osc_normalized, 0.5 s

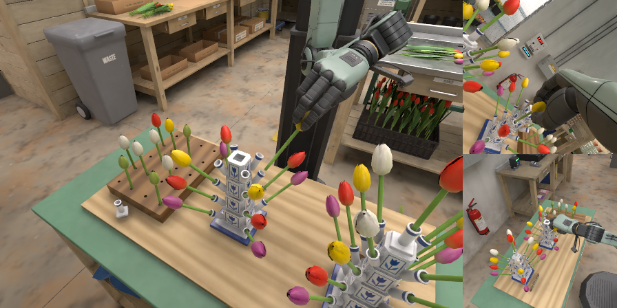R 551 67 1129, 36 -45 -82, 84 -22 49, 20, tips 20 36 148, 31 74 150, 8 75 150, -13 50 71. Camera 1029 113 1431, -68 -32 -66, -41 91 -2

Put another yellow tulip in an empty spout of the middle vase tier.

[0.042, -0.050, -0.097, -0.003, -0.001, -0.007, 0.91, 0.000, 0.000, 0.000, 0.000, 0.000, 0.000, 0.000, 0.000, 0.000, 0.000, 0.000, 0.000]
